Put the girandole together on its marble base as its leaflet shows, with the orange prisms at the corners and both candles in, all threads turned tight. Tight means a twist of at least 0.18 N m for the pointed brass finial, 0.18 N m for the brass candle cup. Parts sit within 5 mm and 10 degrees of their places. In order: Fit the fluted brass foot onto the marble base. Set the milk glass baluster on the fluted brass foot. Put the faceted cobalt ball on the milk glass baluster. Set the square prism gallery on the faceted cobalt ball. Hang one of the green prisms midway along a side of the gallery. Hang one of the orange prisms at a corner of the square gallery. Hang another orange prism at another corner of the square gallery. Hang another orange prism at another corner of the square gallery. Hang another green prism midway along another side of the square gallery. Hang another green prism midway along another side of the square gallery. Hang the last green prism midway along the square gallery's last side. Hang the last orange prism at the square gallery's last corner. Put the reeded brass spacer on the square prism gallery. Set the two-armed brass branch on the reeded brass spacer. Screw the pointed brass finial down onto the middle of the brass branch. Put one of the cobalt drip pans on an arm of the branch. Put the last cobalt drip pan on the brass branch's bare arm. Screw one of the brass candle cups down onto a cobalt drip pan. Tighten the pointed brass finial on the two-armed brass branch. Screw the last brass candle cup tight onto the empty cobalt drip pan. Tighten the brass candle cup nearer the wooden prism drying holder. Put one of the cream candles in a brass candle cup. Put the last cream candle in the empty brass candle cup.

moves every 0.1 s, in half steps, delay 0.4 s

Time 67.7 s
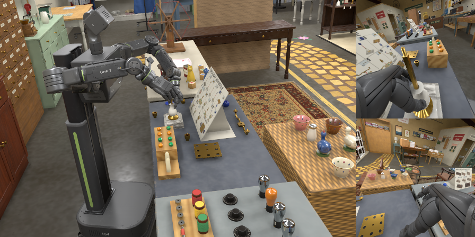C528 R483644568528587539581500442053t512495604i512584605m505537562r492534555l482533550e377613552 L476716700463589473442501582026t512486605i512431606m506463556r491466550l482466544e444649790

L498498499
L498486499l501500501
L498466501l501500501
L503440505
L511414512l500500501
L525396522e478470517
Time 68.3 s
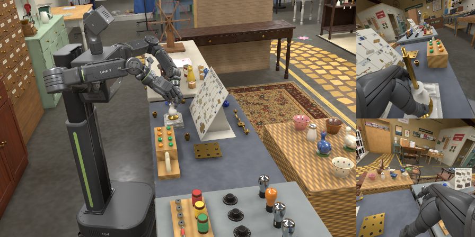C528 R483644568528587539581500442053t512495604i512584605m505537562r492534555l482533550e377613552 L476716700463589473442501582039t513496604i513426605m505463562r492466555l482467548e444649790

L538386534e478470512
L548380543e483468508
L555378548
L556378550
L558376551
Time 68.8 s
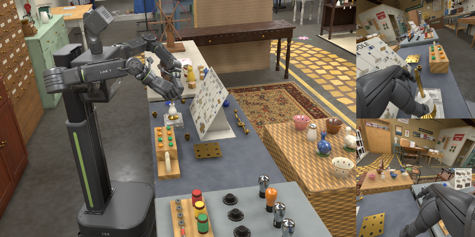C528 R483644568528587539581500442053t512495604i512584605m505537562r492534555l482533550e377613552 L479702702463589473442501582039t513496604i513426605m505463562r492466556l482467550e441645792

L555380548
L551386544
L545404538
L535424531
L523448521
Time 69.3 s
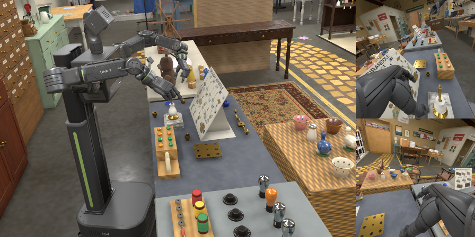C528 R483644568528587539581500442053t512495604i512584605m505537562r492534555l482533550e377613552 L490678712463589473442501582039t513496604i513426605m505463562r492466556l482467550e439640794

hold
hold
hold
hold
hold
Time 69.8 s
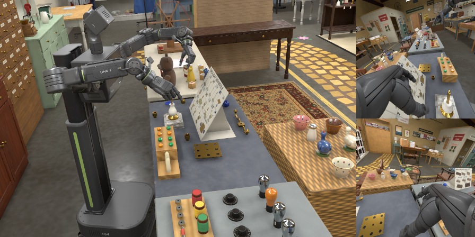C528 R483644568528587539581500442053t512495604i512584605m505537562r492534555l482533550e377613552 L498662719463589473442501582039t513496604i513426605m505463562r492466556l482467550e441636792

B503501500
B512504500
B525507500
B536511500
B545513500
B550515500
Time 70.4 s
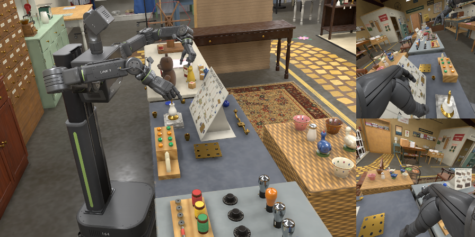C528 R483644568528587539581500442053t512495604i512584605m505537562r492534555l482533550e377613552 L498661719463589473442501582039t513496604i513426605m505463562r492466556l482467550e442636792

B550515501
B546514501
B539512500
B529509500
B517505500
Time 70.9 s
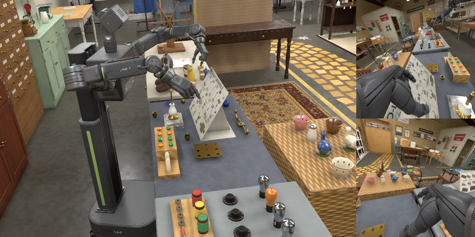C528 R505644571528587539581500442053t512495604i512584605m505537562r492534555l482533550e398613555 L520661721463589473442501582039t513496604i513426605m505463562r492466556l482467550e463636794

R490498499
hold
hold
hold
hold
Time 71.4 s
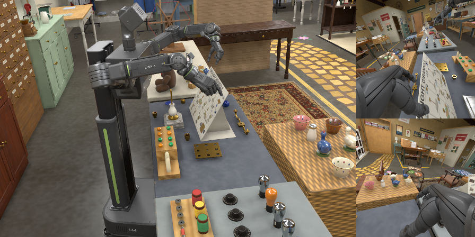C528 R525644574528588539581500442053t512495604i512584605m505537562r492534555l482533550e417614557 L539662724463589473442501582039t513496604i513426605m505463562r492466556l482467550e481636797

hold
hold
hold
hold
hold
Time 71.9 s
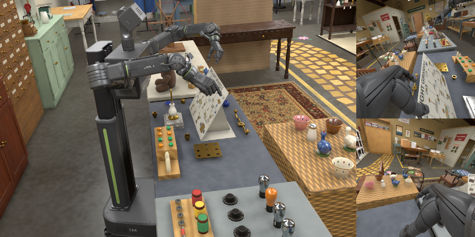C528 R524644573528587539581500442053t512495604i512584605m505537562r492534555l482533550e417613557 L538661724463589473442501582039t513496604i513426605m505463562r492466556l482467550e482636797

hold
L513510512
L527522527
L548544543
L563562554
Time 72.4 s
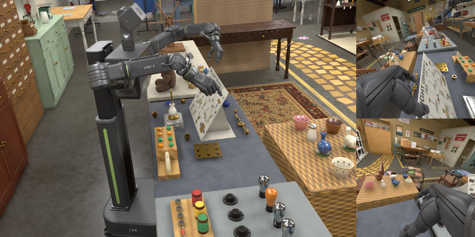C528 R523644573528587539581500442053t512495604i512584605m505537562r492534555l482533550e417613557 L538661724463589473442501582039t513496604i513426605m505463562r492466556l482467550e482636797

L568584560
L568600560502500499500
L559616553
L549626546e535536475
L539634537e531538474
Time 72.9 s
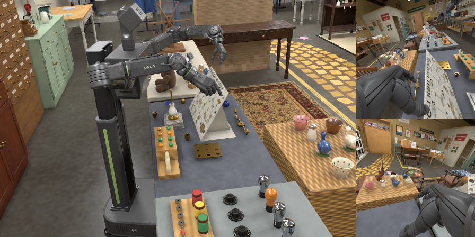C528 R523644573528587539581500442053t512495604i512584605m505537562r492534555l482533550e417613557 L545667729463589473442501582039t513496604i513426605m505463562r492466556l482467550e484637795

L529638529e531544472
L522644523e530552469
L514644517e533556466
L508638509
L503626505
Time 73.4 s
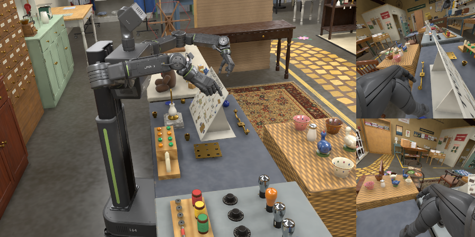C528 R524644573528587539581500442053t512495604i512584605m505537562r492534555l482533550e417613557 L557689739462589473443501582039t513496604i513426605m505463562r492466556l482467550e491644791

L499604502
L498578501
L498548501
hold
hold
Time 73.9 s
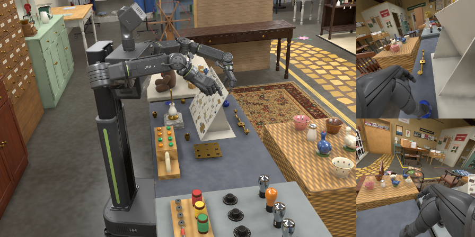C528 R524644573528587539581500442053t512495604i512584605m505537562r492534555l482533550e417613557 L560717743463589473443500582039t513496604i513426605m505463562r492466556l482467550e496654784

hold
hold
L496512501
L496526501
L494540500e502534486
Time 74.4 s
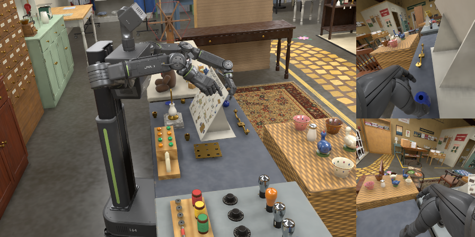C528 R524644573528587539581500442053t512495604i512584605m505537562r492534555l482533550e417613557 L560727743463589474442500582039t513496604i513426605m505463562r492466556l482467550e498660781

L496546501
L496544501
L498538501
L496524501
hold
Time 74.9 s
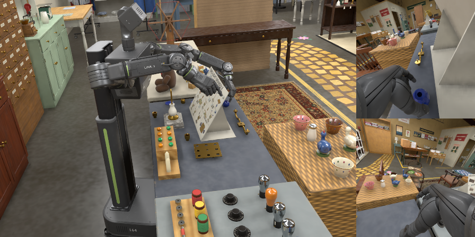C528 R524644573528587539581500442053t512495604i512584605m505537562r492534555l482533550e417613557 L560731743463589474442500582039t513496604i513426605m505463562r492466556l482467550e498662781

L498504501
hold
hold
hold
Lt500498500i500502500
